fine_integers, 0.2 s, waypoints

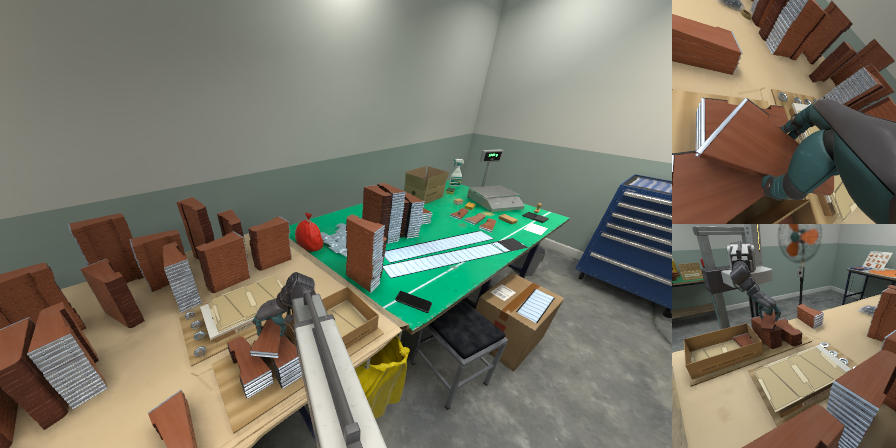R 618 -171 152, 0 1 -100, 78 62 1, 59, tips 15 10 123, 24 85 123, 6 84 123, -8 28 64, -17 31 57. Base. Camera 19 106 904, 63 -62 -48, -70 -71 0
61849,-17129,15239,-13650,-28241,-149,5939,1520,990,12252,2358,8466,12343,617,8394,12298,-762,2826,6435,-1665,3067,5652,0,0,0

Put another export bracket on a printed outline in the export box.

61254,-20308,15221,-17022,-26390,-12,4478,1641,4154,11453,2271,6954,12334,532,6470,11892,-788,2842,6348,-1650,3050,5821,0,-13,0
